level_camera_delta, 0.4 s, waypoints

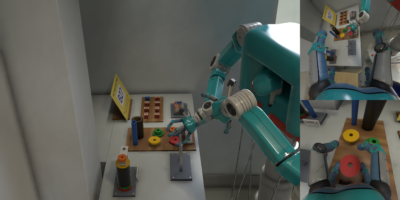R 66 1051 1426, -84 53 -13, 27 61 74, 77, tips 0 -43 123, 32 0 122, 0 47 123, -46 0 123. L 197 715 1090, -21 63 75, 84 -27 46, 126, tips 0 73 123, 73 0 123, 0 -73 123, -73 0 123. Base. Camera 1091, -2 51 86, 100 4 0

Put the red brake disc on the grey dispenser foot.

R501481497500500500484t500501500i498500500m500488499r512500499 L500500500 B500500500
